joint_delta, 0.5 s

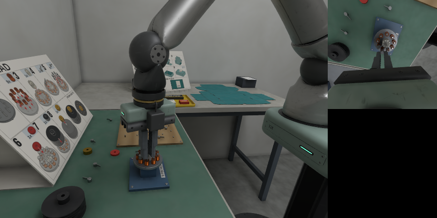R joints -1 40 15 99 -14 43 -88, 565 111 887, 0 0 -100, -93 -36 0, 9. Torso joints 530. Base. Camera 588 476 1133, -14 -93 -35, -99 14 4

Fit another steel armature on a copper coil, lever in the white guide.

R498506498502498492503498
